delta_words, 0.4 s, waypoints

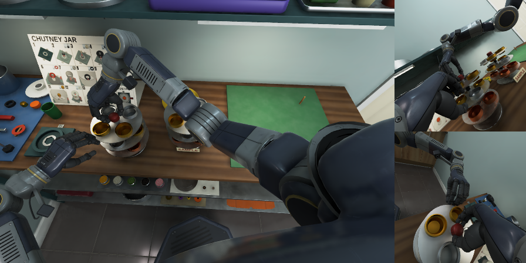R -281 466 364, 0 100 0, -86 0 -50, 27, tips 15 25 124, 24 68 125, 6 67 126, -10 40 66, -22 39 59. L -336 508 264, 36 71 61, -36 71 -61, 24, tips 15 -27 125, 21 -67 126, 4 -67 126, -12 -67 122, -28 -69 109. Base. Head -22 57. Camera 656, 0 84 54, 100 0 0

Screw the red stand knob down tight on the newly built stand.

R down 1 tipaway 0 close 19t503530490i498485496m499485494r500500497l501500497 L right 2 tipaway 0 open 3t500500500i500500500m500495502r500500500l500500500 B500499500
